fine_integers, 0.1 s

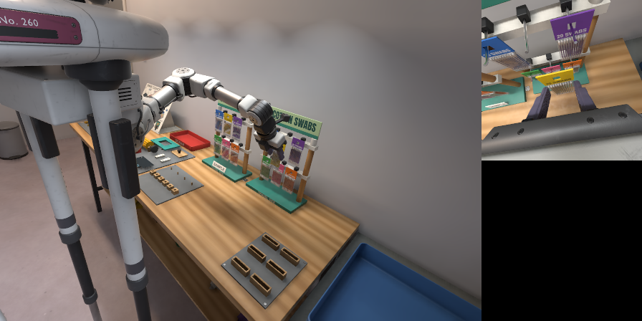R 645 -344 1029, 56 -18 -81, -31 -95 0, 46. Base. Camera -168 -572 1404, 81 37 -45, 46 -88 10
64456,-34358,102894,28646,-4576,9238,4580,0,0,0

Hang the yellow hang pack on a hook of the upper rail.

66981,-32471,104392,28688,-4583,9071,4442,-6,-5,0
